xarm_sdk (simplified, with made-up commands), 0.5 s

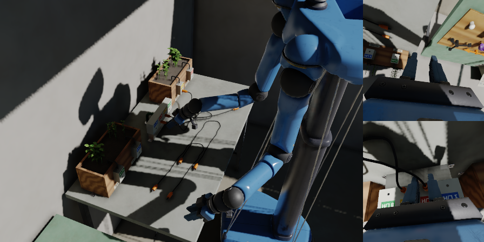R 581 -180 76, 61 -17 -78, 27 96 0, 22. L 413 437 168, 70 -10 -71, 14 99 0, 30. Base. Camera 357 1228 1350, 9 -75 -66, -99 -12 1
right.set_servo_cartesian([580.8, -180.5, 75.9, -179.7, 39.2, 164.5])
right.set_gripper_position(203)
left.set_servo_cartesian([412.8, 437.3, 168.0, 179.9, 44.9, 172.0])
left.set_gripper_position(271)
base.move(0.0, 0.0, 0.0)

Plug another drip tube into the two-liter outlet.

right.set_servo_cartesian([580.9, -180.4, 75.6, -179.7, 39.2, 164.5])
right.set_gripper_position(104)
left.set_servo_cartesian([412.6, 437.3, 168.1, 179.9, 44.9, 172.0])
base.move(-0.2, 0.0, 0.0)
